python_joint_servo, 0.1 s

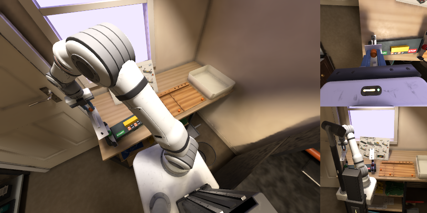R joints -41 28 95 0 57 27, 478 357 268, 0 0 -100, 24 -97 0, 18. Torso joints 554. Base. Head -23 54. Camera -9 121 776, 54 -23 -81, -39 -92 0
arm.servo_j([-0.707, 0.486, 1.660, -0.002, 1.000, 0.465])
arm.gripper.move(0.018)
torso.move(0.554)
base.move(0.000, 0.000, 0.000)
head.move(-0.400, 0.939)

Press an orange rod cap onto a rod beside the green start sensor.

arm.servo_j([-0.707, 0.488, 1.659, -0.003, 1.001, 0.465])
arm.gripper.move(0.000)
